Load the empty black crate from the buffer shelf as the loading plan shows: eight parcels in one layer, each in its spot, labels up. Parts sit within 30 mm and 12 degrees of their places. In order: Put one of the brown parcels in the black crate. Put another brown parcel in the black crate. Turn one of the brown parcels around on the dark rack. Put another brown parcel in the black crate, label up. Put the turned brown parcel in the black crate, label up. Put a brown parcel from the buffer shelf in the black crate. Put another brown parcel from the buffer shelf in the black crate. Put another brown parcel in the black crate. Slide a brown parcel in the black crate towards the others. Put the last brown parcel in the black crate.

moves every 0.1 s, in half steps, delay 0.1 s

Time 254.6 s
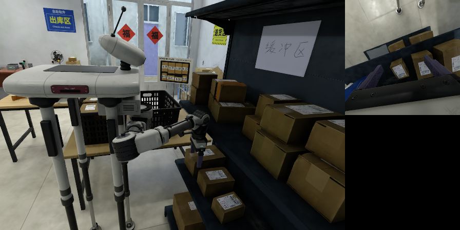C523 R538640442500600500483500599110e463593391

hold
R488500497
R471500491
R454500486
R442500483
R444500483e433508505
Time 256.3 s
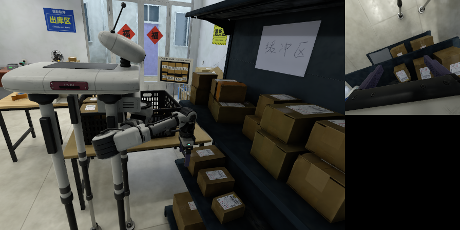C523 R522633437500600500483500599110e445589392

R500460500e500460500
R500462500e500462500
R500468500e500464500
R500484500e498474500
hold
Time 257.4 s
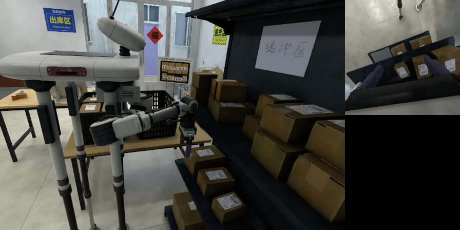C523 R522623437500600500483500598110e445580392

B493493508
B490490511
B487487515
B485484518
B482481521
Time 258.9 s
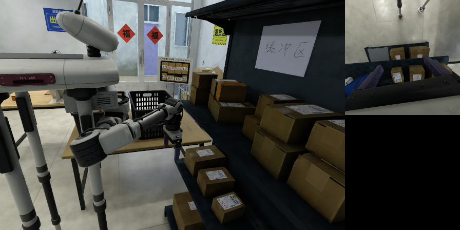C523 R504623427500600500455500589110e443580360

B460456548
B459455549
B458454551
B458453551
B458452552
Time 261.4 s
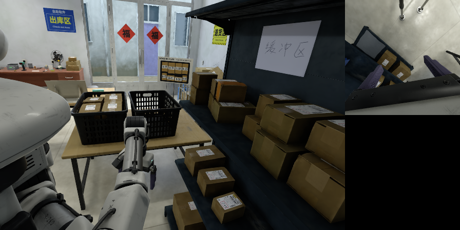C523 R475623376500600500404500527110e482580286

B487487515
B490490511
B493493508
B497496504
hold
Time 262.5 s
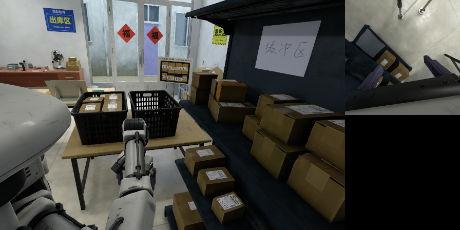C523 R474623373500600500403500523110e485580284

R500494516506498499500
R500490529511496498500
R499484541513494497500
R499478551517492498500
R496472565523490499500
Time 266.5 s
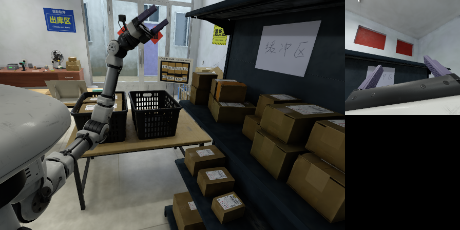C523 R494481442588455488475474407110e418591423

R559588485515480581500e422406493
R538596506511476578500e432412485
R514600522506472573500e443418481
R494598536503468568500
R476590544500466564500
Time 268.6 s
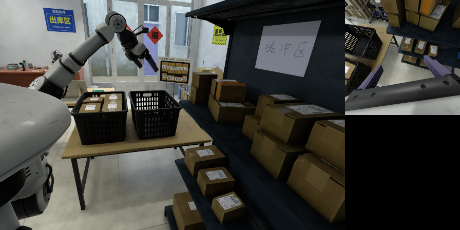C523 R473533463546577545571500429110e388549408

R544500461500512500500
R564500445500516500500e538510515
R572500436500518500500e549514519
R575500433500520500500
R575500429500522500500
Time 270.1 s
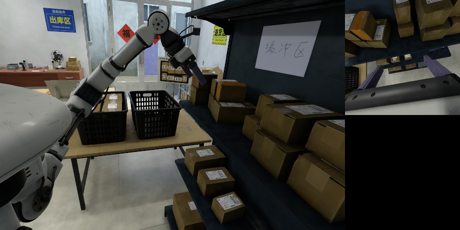C523 R527533416561577519528501404110e426549410

R523500479498506500500
R508500494500502500500
hold
hold
hold
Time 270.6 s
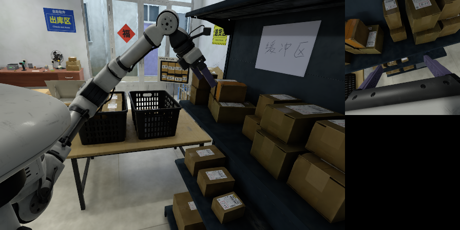C523 R533533410563577515523500403110e431549408

hold
B501499500
B503495499
B505490499
B508484499
B511479498
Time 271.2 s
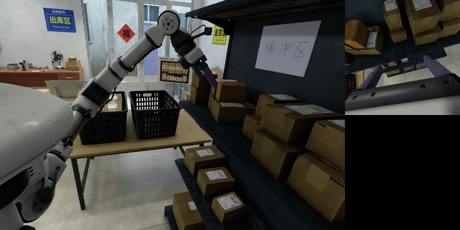C523 R536533411563577515523500403110e435549409

B513474497
B515470497
B517466497
B519463497
B520461496
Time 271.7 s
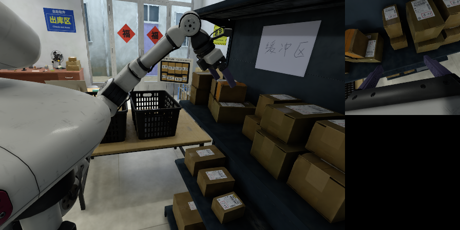C523 R555533413563577514522500402110e455549413

B521459496
B521458496
B521457496
B521457496
B521458496
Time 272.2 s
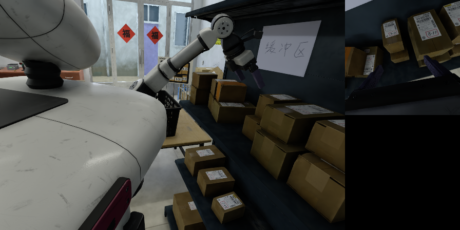C523 R582533417563577513520500402110e482549418

B520461496
B519463497
B517466497
B515470497
B513474497
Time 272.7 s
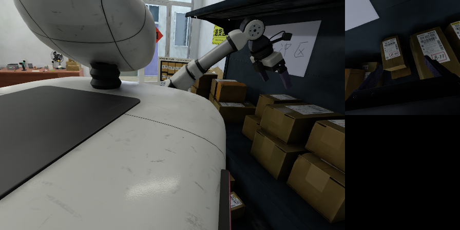C523 R604533419563577512519500402110e501549421

B511479498
B509484499
B506489499
B503494499
hold
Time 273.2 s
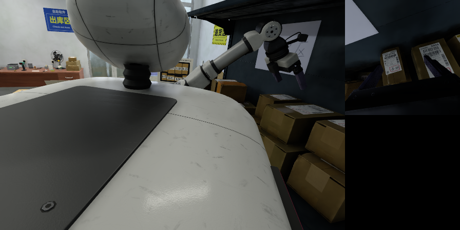C523 R616533421563577512518500402110e514549424

hold
hold
R500500500
hold
hold
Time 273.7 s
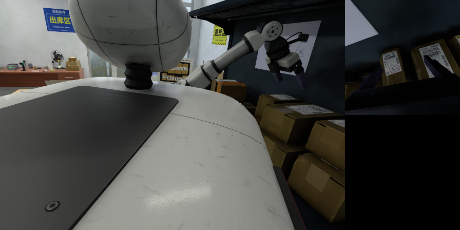C523 R617533421563577512518500402110e514549424

R500500502
R500506516499498506500
R501514533497496514500
R503520544496494520500
R501524549495492523500
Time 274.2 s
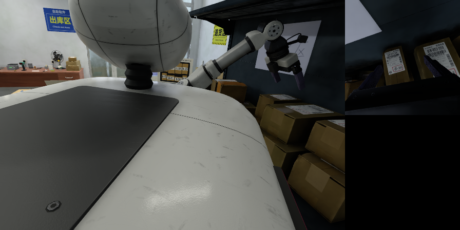C523 R617535427556582512521500402110e517547422

R500520545496494520500
R500514535499496514500
R500508518500496508500
hold
R500500500
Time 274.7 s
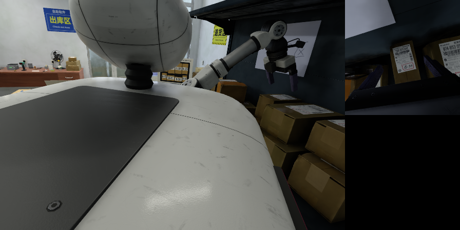C523 R617539434546588512525500403110e523546418

hold
R500502500
R502514500
R506528501
R507540504
R509546504
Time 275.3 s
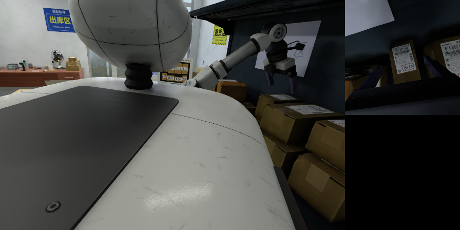C523 R618543434546588512525500403110e521549421

R510548502
R510544502
R508538502
R508532502
R506526501
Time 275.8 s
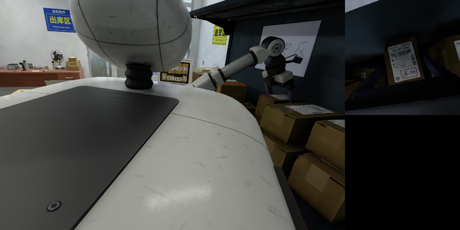C523 R620554435546588512525500403110e520555425

R504518501
R502510500
hold
hold
hold
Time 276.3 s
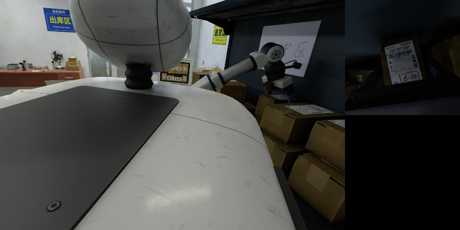C523 R621558435546588512525500403110e519556426

R500500500500500500460
R500500500500500500460
R500500500500500500460
hold
R500500500500500500460
R500500502500500500490
R500492502500500500490
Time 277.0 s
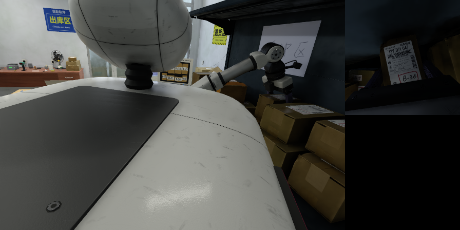C523 R621558435546588512525500403088e519556426

R500478500500500500490
R487460493500500498500
R462448487501500494500e477484501
R438442482502500490500
R427444479503500488500
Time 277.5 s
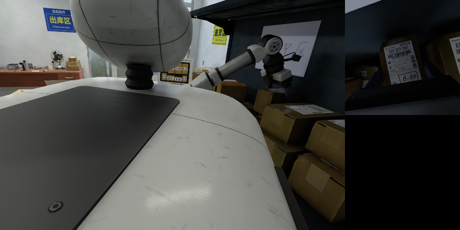C523 R616549434548587512525500403088e518553425

R425446477503500488500
R425448477503500488500
R423448477503500488500
R421448476503500486500
R421448476503500486500e444500504
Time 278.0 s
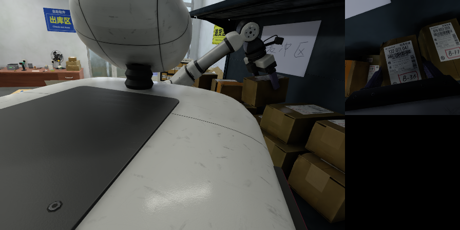C523 R593534427559579515525500403088e496551428

R423448477503502488500
R433454479502502490500
R444462483502500490500
R463474490
R484488496
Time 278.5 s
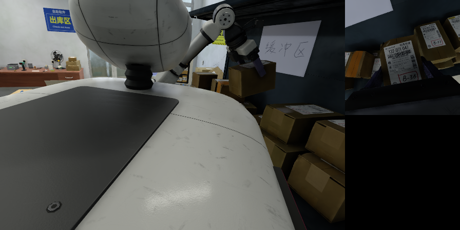C523 R578523422566573517525500403088e486550428

hold
hold
B501501501
B506503503
B514506506
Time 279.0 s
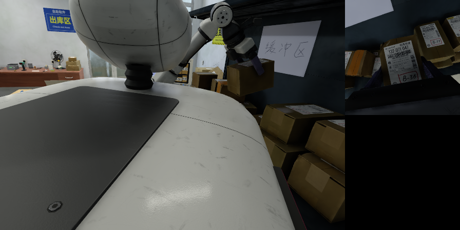C523 R577523422566573517525500403088e485550428

B521509509
B528513512
B534516515
B540519517
B546521520
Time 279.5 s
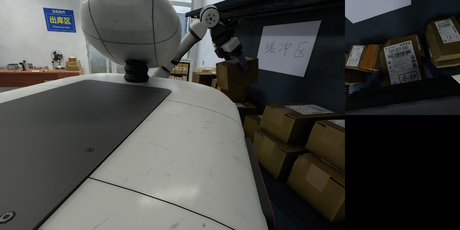C523 R567522445565573520530500405088e475550446

B551523522
B555525524
B558527525
R498498500500500498500 B561529527
B563530528
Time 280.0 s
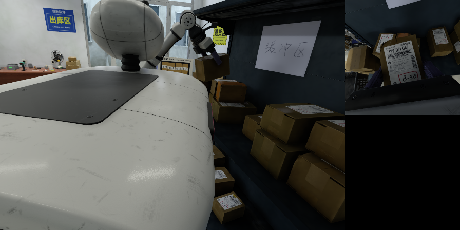C523 R547523485563573526538500408088e455550478

B564531528
B565531528
B565530529
B564530528
B562529527
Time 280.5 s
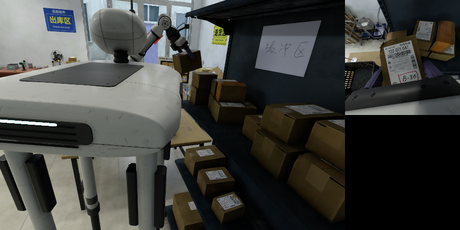C523 R519523530560573533548500412088e428550513

B559528526
B556526525
B552524523
B547522521
B542520518
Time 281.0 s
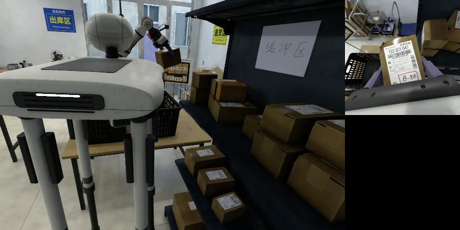C523 R491523565557573538556500417088e402550540

B537517516
B530514513
B523510510
B517507507
B510504505
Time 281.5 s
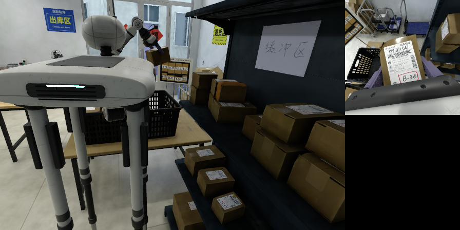C523 R476523582555573541559500420088e388550553

B505502502
B507500502
B517499505
B528499510
B539500513
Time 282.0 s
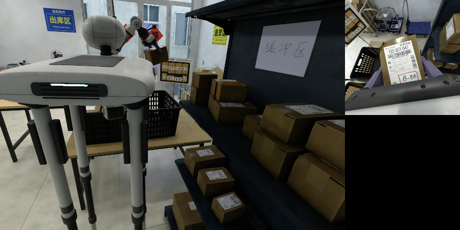C523 R472522589554573542561500421088e385550559

B547500515
B554500517
B560500519
B564500521
B567500522
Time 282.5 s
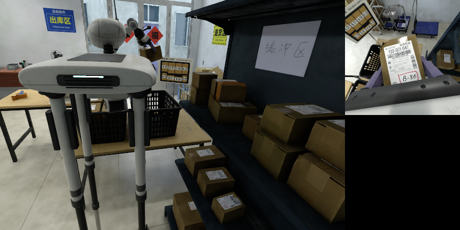C523 R457523622551573545566500425088e372550585

B568500523
B568500522
B565500521
B562500520
B556500519
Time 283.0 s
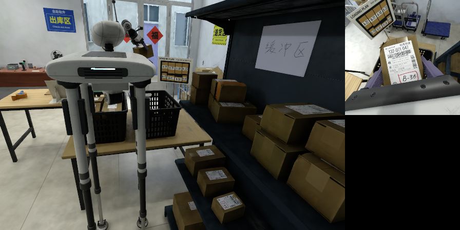C523 R436523659547573549572500431088e354550616

B550500517
B542500514
B533500511
B523500507
B512500504
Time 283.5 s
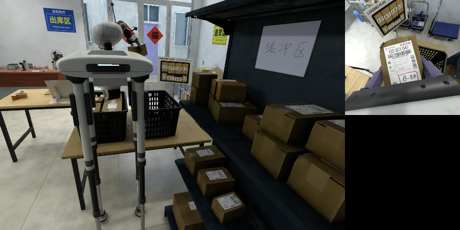C523 R422523680545573551575500434088e343550633

hold
hold
hold
hold
hold
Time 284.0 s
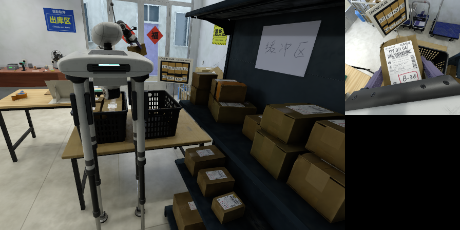C523 R422523681545573552575500434088e342550633

hold
hold
R503528495498490502500
R508560492495480503500
R511584488495474503500
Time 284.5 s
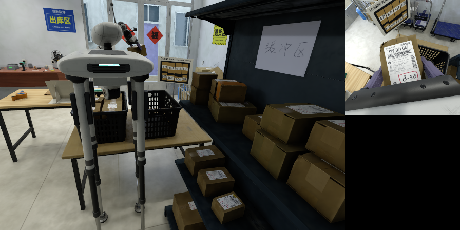C523 R422529680540574554580500440088e340552632

R513594487493470505500e480516496
R514602485491466504500e488510497
R514604483491466504500e493504496
R512604482490466506500e497498495
R512602482490466506500e504492499
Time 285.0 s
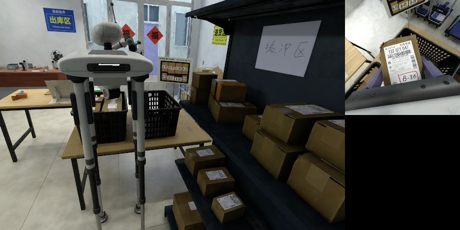C523 R426557676520580557594500467088e337554631

R515602481493466505500e512490503
R515602481493466505500
R512602482491466504500e527490516
R513602480491468504500e536514539
R515602481493468505500e545520547
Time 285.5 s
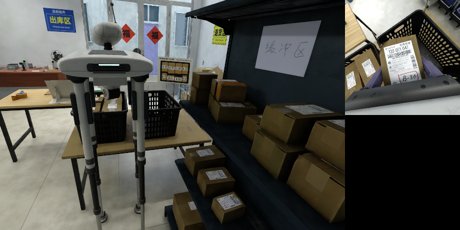C523 R430585671499584554600503498088e342553636

R517604481491466504500e549510540
R515602479491466504500e552500532
R515598479493468505500e554504533
R512580482493472505500
R509560488495480503500
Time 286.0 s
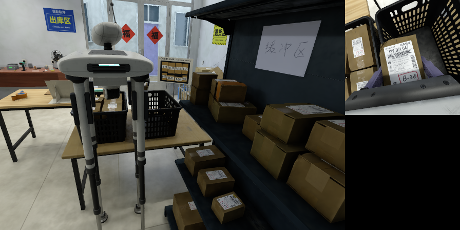C523 R433610666481587546596507526088e353554644

R506530493498490502500
R503508497
R500498498
hold
R500504500
R502528498
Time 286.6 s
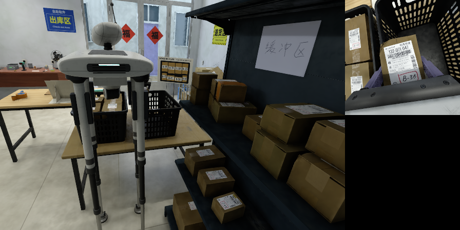C523 R434616665477588543594509532088e359556647

R505558497
R505584497
R505600497
R507606495
R507608495
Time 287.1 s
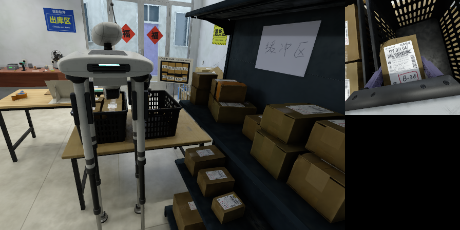C523 R436637665477587543594509532088e363565653

R507608495
R507606495
R507606495
R507604495
R507586495
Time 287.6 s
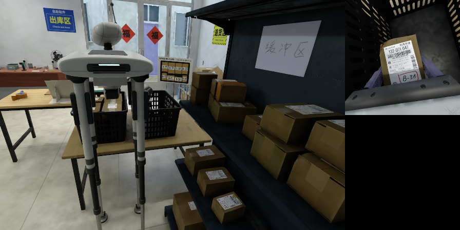C523 R437666664477588543594509532088e371582660

R505562497
R503532497
R500510498
hold
hold
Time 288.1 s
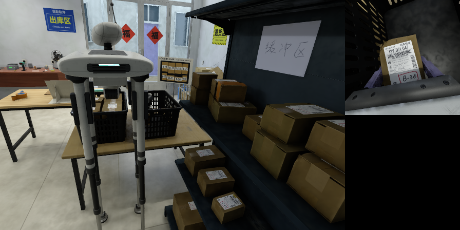C523 R438678663477588543594509532088e374588661

Re506488499
Re523456499
Re533432497
Re543428493
Re545430490
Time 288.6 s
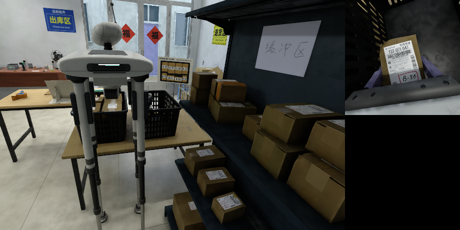C523 R438678663477588543594509532088e380576660

Re546432486
Re544440485
hold
R502496500e509486496
Re505494497
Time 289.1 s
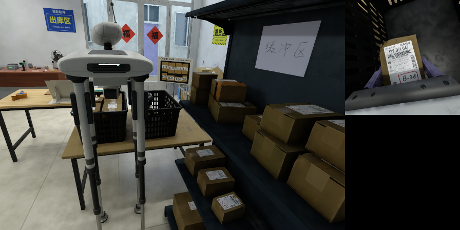C523 R438678663477588542594509532088e389565658

R500498500
hold
R498500500
R491512496e482524508
R483526494e466550515
R482544496e463574518
